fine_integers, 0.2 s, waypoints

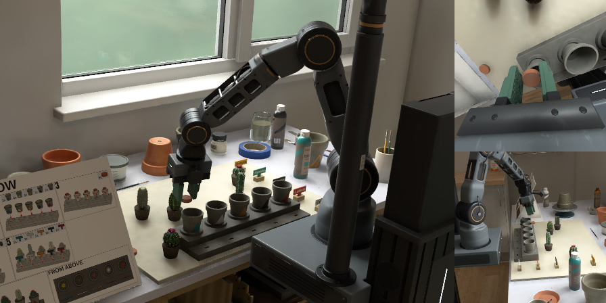R 358 261 144, 21 -6 -98, -25 -97 1, 29. Base. Camera -858 1238 846, 69 -63 -35, -65 -75 7
35803,26085,14424,30665,-3924,3300,2850,0,0,0

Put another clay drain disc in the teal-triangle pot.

34180,25561,13501,30741,-3865,3183,0,3,1,1
